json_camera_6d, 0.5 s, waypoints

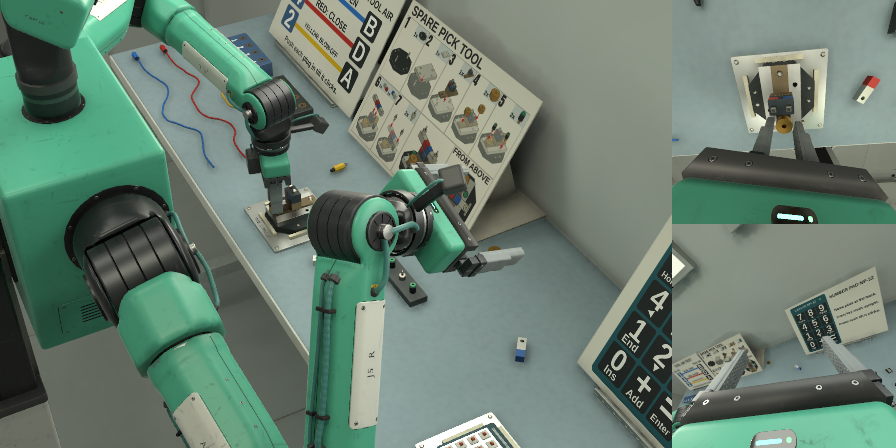R 169 -10 1204, 73 -6 68, 47 78 -42, 110. L -110 -42 1912, 2 77 64, 20 62 -75, 28. Base. Camera 2125, -2 -77 -64
{"right": {"position": [0.169, -0.010, 1.204], "rotation": [0.502, -0.627, -0.596, 0.466, 0.776, -0.425], "gripper": 0.110}, "left": {"position": [-0.110, -0.042, 1.912], "rotation": [0.979, -0.142, 0.147, 0.204, 0.624, -0.754], "gripper": 0.028}, "base": [0.000, 0.000, 0.000]}

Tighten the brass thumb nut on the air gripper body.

{"right": {"position": [0.168, -0.011, 1.205], "rotation": [0.501, -0.628, -0.596, 0.466, 0.776, -0.425], "gripper": 0.110}, "left": {"position": [-0.110, -0.037, 1.915], "rotation": [0.979, -0.141, 0.147, 0.203, 0.624, -0.755], "gripper": 0.000}, "base": [0.000, 0.000, 0.000]}
